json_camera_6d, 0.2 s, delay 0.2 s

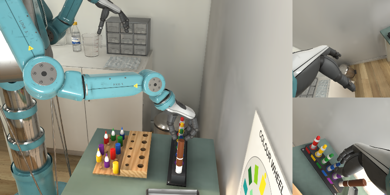R 109 121 905, -2 89 45, 99 -3 11, 21, tips 15 29 124, 24 65 125, 7 65 125. L -139 -281 1191, -2 89 45, -94 13 -30, 96, tips 15 12 123, 21 -106 124, 4 -106 125. Base. Camera 630, 2 -89 -45
{"right": {"position": [0.109, 0.121, 0.905], "rotation": [-0.114, -0.448, 0.887, 0.993, -0.034, 0.111], "gripper": 0.021, "thumb": [0.015, 0.029, 0.124], "index": [0.024, 0.065, 0.125], "middle": [0.007, 0.065, 0.125]}, "left": {"position": [-0.139, -0.281, 1.191], "rotation": [0.332, 0.432, -0.839, -0.943, 0.135, -0.304], "gripper": 0.096, "thumb": [0.015, 0.012, 0.123], "index": [0.021, -0.106, 0.124], "middle": [0.004, -0.106, 0.125]}, "base": [0.000, 0.000, 0.000]}

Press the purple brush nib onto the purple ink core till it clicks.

{"right": {"position": [0.051, 0.109, 0.891], "rotation": [-0.114, -0.448, 0.887, 0.993, -0.034, 0.111], "gripper": 0.029, "thumb": [0.015, 0.024, 0.124], "index": [0.024, 0.069, 0.125], "middle": [0.007, 0.069, 0.125]}, "left": {"position": [-0.139, -0.281, 1.191], "rotation": [0.332, 0.432, -0.839, -0.943, 0.135, -0.304], "gripper": 0.096, "thumb": [0.015, 0.012, 0.123], "index": [0.021, -0.106, 0.124], "middle": [0.004, -0.106, 0.125]}, "base": [0.000, 0.000, 0.000]}
